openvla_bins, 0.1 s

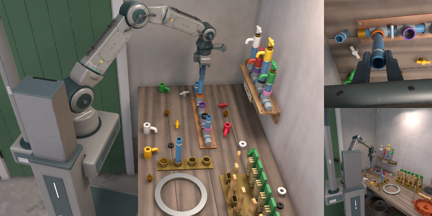R 191 -162 1659, -1 77 64, 6 64 -77, 22. Base. Camera 1898, 1 -76 -64

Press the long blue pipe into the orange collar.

128 131 131 128 128 128 2 128 128 128
